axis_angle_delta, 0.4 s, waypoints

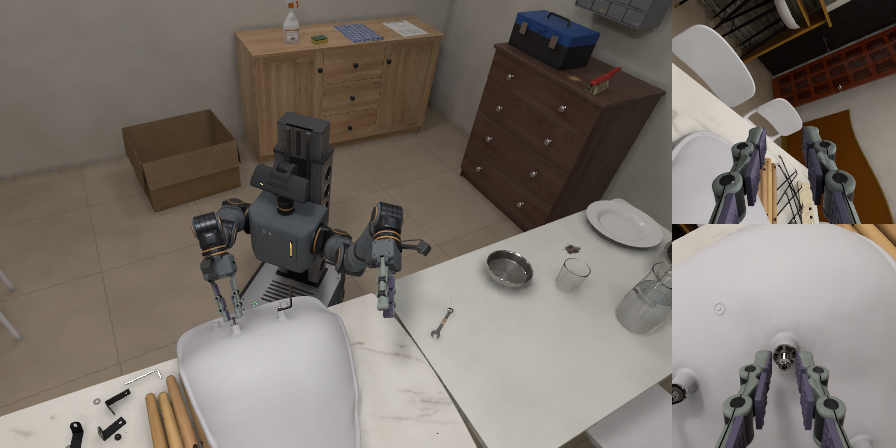R 625 120 155, 51 53 -68, 46 -83 -31, 20. L 600 495 343, 93 27 -25, 33 -33 88, 30. Camera 1198 553 1091, -71 -22 -67, -35 94 6

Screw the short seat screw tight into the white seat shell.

right position: 0.0 0.0 -0.1; rotation: 0.40 0.58 -0.71 1.1; gripper: 0.6
left position: 0.0 0.0 0.0
